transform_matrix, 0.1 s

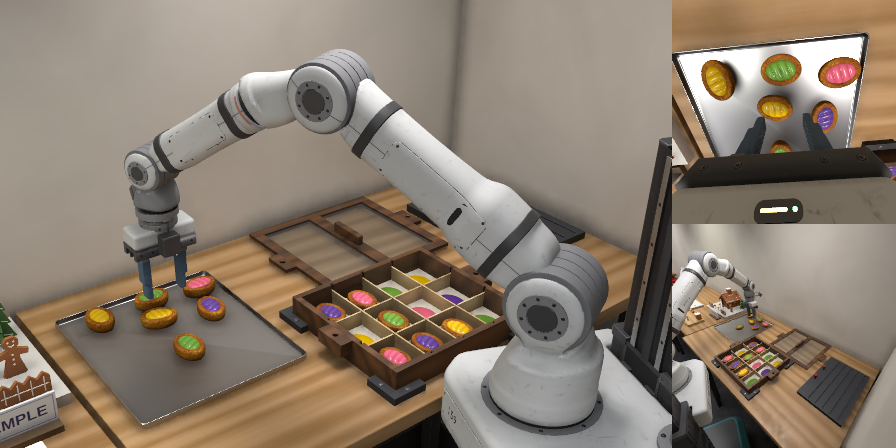R 527 -466 76, -1 0 -100, -93 -36 1, 51. Base. Camera 611 861 869, -25 -85 -46, -96 27 1
matrix: 0.362 -0.932 -0.009 0.527 -0.932 -0.362 0.002 -0.466 -0.005 0.007 -1.000 0.076; gripper: 0.051
base: 0.000 0.000 0.000

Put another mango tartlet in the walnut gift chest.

matrix: 0.362 -0.932 -0.003 0.580 -0.932 -0.362 0.007 -0.474 -0.007 0.001 -1.000 0.071
